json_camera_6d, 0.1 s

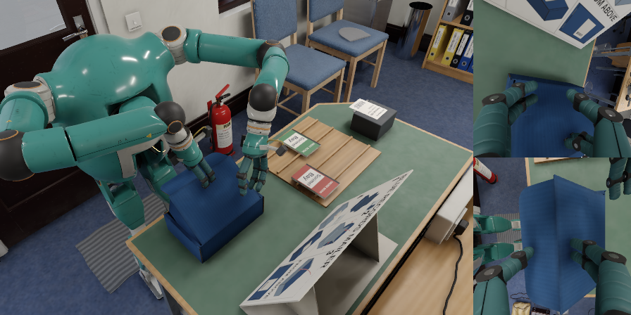R -105 43 948, 18 55 82, 69 52 -50, 56, tips 0 -37 145, 12 35 147, -12 37 147. L 34 78 922, -14 96 24, -51 14 -85, 44, tips 0 31 146, 12 -30 147, -12 -30 147. Base. Camera 847, -4 -73 -69
{"right": {"position": [-0.105, 0.043, 0.948], "rotation": [0.700, -0.653, 0.290, 0.692, 0.519, -0.501], "gripper": 0.056, "thumb": [0.000, -0.037, 0.145], "index": [0.012, 0.035, 0.147], "middle": [-0.012, 0.037, 0.147]}, "left": {"position": [0.034, 0.078, 0.922], "rotation": [0.849, 0.241, -0.471, -0.510, 0.142, -0.848], "gripper": 0.044, "thumb": [0.000, 0.031, 0.146], "index": [0.012, -0.030, 0.147], "middle": [-0.012, -0.030, 0.147]}, "base": [0.000, 0.000, 0.000]}

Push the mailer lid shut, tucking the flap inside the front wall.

{"right": {"position": [-0.105, 0.044, 0.949], "rotation": [0.700, -0.654, 0.288, 0.693, 0.521, -0.498], "gripper": 0.056, "thumb": [0.000, -0.037, 0.145], "index": [0.012, 0.036, 0.147], "middle": [-0.012, 0.035, 0.147]}, "left": {"position": [0.013, 0.117, 0.900], "rotation": [0.769, 0.274, -0.577, -0.625, 0.131, -0.770], "gripper": 0.044, "thumb": [0.000, 0.031, 0.146], "index": [0.012, -0.030, 0.147], "middle": [-0.012, -0.030, 0.147]}, "base": [0.000, 0.000, 0.000]}
